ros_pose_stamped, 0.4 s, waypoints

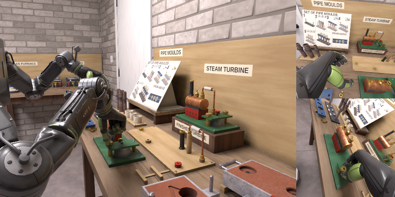R 416 -120 919, 1 0 -100, 70 72 0, 6, tips 13 31 125, 17 61 126, 7 44 70, -9 39 63, -21 41 57. L 457 189 1058, 23 -60 -77, -93 -36 0, 62, tips 15 -8 124, 21 -85 125, 4 -86 126, -13 -86 122, -28 -88 109. Camera 252 -819 1196, 40 90 -18, 91 -41 -1
right_pose: {position: {x: 0.4164, y: -0.1201, z: 0.9186}, orientation: {x: 0.375, y: 0.927, z: -0.001, w: 0.003}}
right_gripper: {position: 0.0062}
right_thumb: {thumb_x: 0.0130, thumb_y: 0.0312, thumb_z: 0.1247}
right_index: {index_x: 0.0172, index_y: 0.0613, index_z: 0.1258}
right_middle: {middle_x: 0.0069, middle_y: 0.0436, middle_z: 0.0703}
right_ring: {ring_x: -0.0093, ring_y: 0.0395, ring_z: 0.0634}
right_little: {little_x: -0.0208, little_y: 0.0406, little_z: 0.0568}
left_pose: {position: {x: 0.4574, y: 0.1886, z: 1.0579}, orientation: {x: 0.774, y: -0.533, z: 0.281, w: 0.195}}
left_gripper: {position: 0.0621}
left_thumb: {thumb_x: 0.0148, thumb_y: -0.0080, thumb_z: 0.1245}
left_index: {index_x: 0.0212, index_y: -0.0845, index_z: 0.1249}
left_middle: {middle_x: 0.0044, middle_y: -0.0856, middle_z: 0.1257}
left_ring: {ring_x: -0.0126, ring_y: -0.0856, ring_z: 0.1220}
left_little: {little_x: -0.0276, little_y: -0.0879, little_z: 0.1093}

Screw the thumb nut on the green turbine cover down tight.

right_pose: {position: {x: 0.4159, y: -0.1202, z: 0.9186}, orientation: {x: 0.375, y: 0.927, z: -0.001, w: 0.003}}
right_gripper: {position: 0.0134}
right_thumb: {thumb_x: 0.0162, thumb_y: 0.0262, thumb_z: 0.1247}
right_index: {index_x: 0.0150, index_y: 0.0664, index_z: 0.1257}
right_middle: {middle_x: 0.0069, middle_y: 0.0435, middle_z: 0.0694}
right_ring: {ring_x: -0.0094, ring_y: 0.0399, ring_z: 0.0629}
right_little: {little_x: -0.0205, little_y: 0.0406, little_z: 0.0570}
left_thumb: {thumb_x: 0.0149, thumb_y: -0.0077, thumb_z: 0.1245}
left_index: {index_x: 0.0212, index_y: -0.0847, index_z: 0.1249}
left_middle: {middle_x: 0.0045, middle_y: -0.0864, middle_z: 0.1258}
left_ring: {ring_x: -0.0125, ring_y: -0.0865, ring_z: 0.1219}
left_little: {little_x: -0.0275, little_y: -0.0873, little_z: 0.1094}
